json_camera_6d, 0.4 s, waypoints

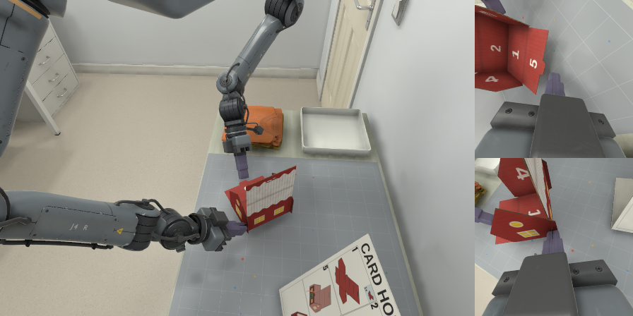R 7 184 777, 72 17 68, 44 64 -63, 0. L 19 53 946, 17 98 6, -36 0 93, 0. Base. Camera 781, -4 -68 -73
{"right": {"position": [0.007, 0.184, 0.777], "rotation": [0.539, -0.747, -0.389, 0.441, 0.644, -0.625], "gripper": 0.000}, "left": {"position": [0.019, 0.053, 0.946], "rotation": [-0.917, 0.177, -0.357, -0.362, 0.003, 0.932], "gripper": 0.000}, "base": [0.000, 0.000, 0.000]}

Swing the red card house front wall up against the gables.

{"right": {"position": [0.003, 0.180, 0.782], "rotation": [0.549, -0.721, -0.424, 0.382, 0.667, -0.640], "gripper": 0.000}, "left": {"position": [-0.002, 0.078, 0.919], "rotation": [-0.926, 0.289, -0.242, -0.205, 0.153, 0.967], "gripper": 0.000}, "base": [0.000, 0.000, 0.000]}
